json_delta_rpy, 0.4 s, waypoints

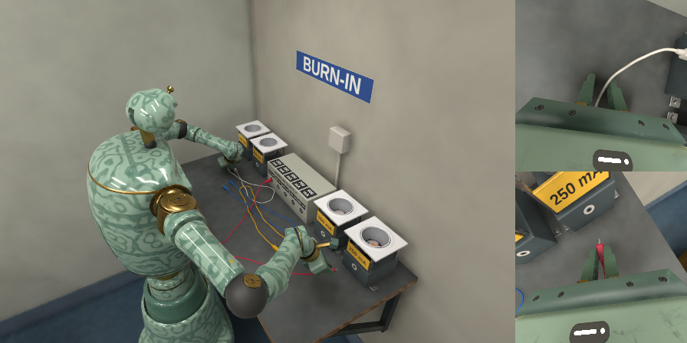R 476 -438 76, 53 -17 -83, -33 -94 -2, 12. L 445 366 18, -1 56 -83, 100 5 1, 24. Base. Camera 2 -914 960, 36 73 -59, 88 -47 -5

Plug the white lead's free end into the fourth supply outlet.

{"right": {"position": {"x": 25.4, "y": -19.6, "z": -5.1}, "rotation": {"roll": -0.5, "pitch": -0.9, "yaw": 13.2}, "grip": 0.00}, "left": {"position": {"x": -15.1, "y": -21.7, "z": 22.2}, "rotation": {"roll": 0.1, "pitch": 0.5, "yaw": -0.2}, "grip": 0.29}, "base": {"forward": -0.1, "left": -0.1, "turn_left": 0.0}}
